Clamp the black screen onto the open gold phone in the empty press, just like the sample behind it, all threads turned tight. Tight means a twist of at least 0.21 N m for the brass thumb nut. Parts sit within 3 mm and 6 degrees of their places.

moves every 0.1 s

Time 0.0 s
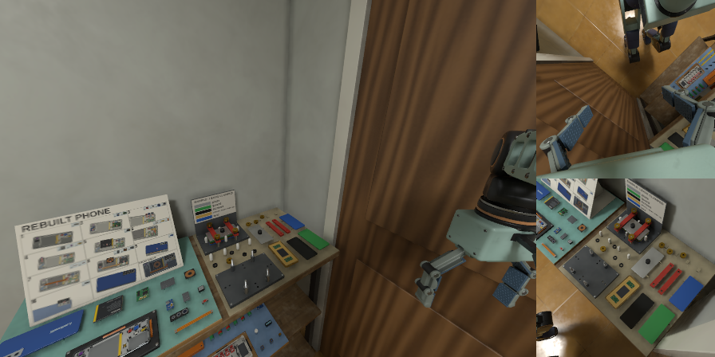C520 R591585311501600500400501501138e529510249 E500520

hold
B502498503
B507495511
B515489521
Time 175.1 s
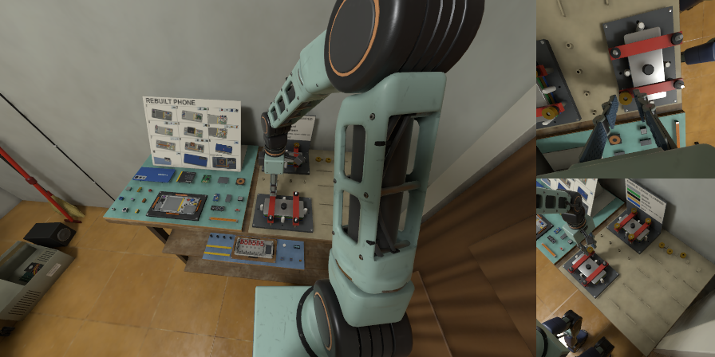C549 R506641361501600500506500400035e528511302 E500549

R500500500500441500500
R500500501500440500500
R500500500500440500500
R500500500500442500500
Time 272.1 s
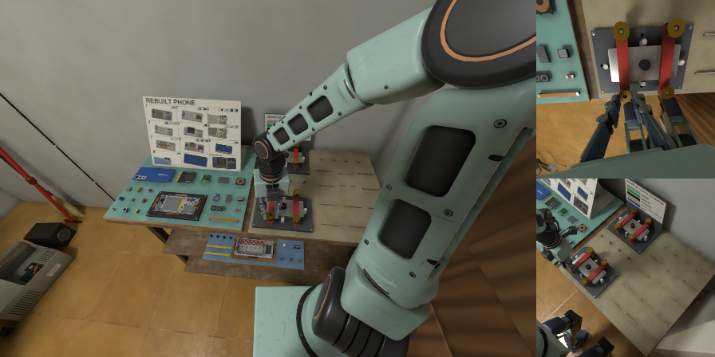C549 R503639332501600494600499508025e545507293 E500549

R499500500500534500500
R499500500500547500500
R499500500499554500500
R499500501499559499500
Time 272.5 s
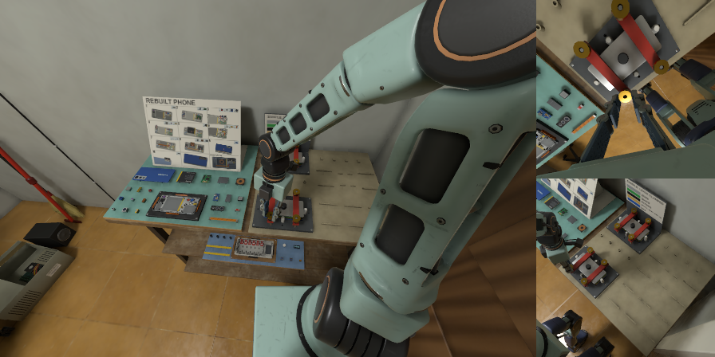C549 R503639332496600494580500440025e541505289 E500549

R499500501500559499500
R499500501500560499500
R499500501500560499500
R499500501500560500500
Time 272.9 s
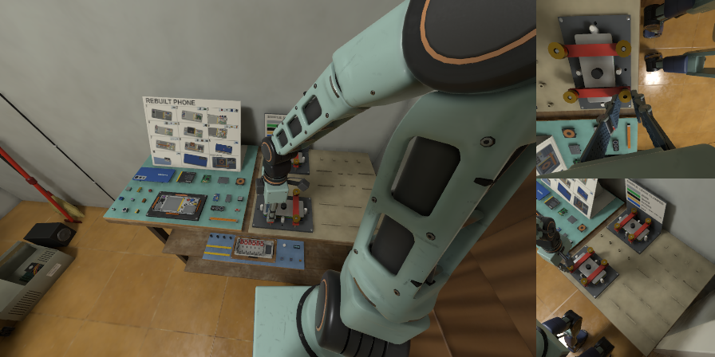C549 R502639333494600500503500400025e535503284 E500549

R500500501500559500500
R500500501500559500500
R500500501500559500500
R501500501500561500500
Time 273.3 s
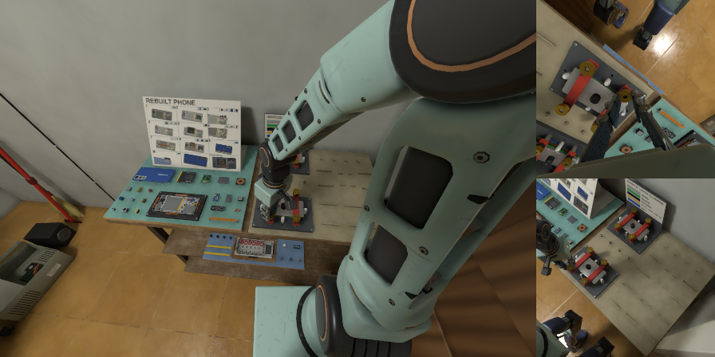C549 R502639333496600506424501435025e531502280 E500549

R501500501500561501500
R501500501500560501500
R501500501500560501500
R501500500499561501500
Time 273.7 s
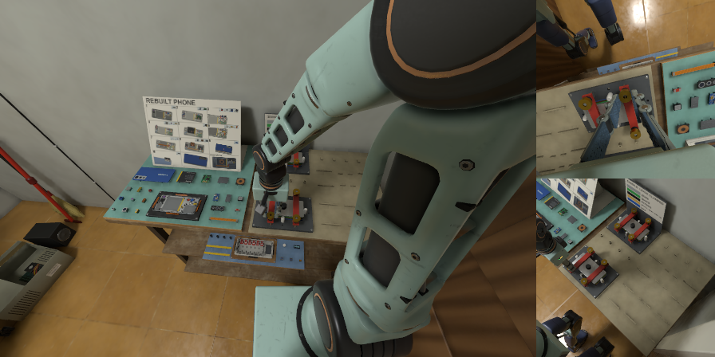C549 R503639333502600507402500519025e528502279 E500549

R501500500500560501500
R501500500500560500500
R501500499500561500500
R500500499500560500500
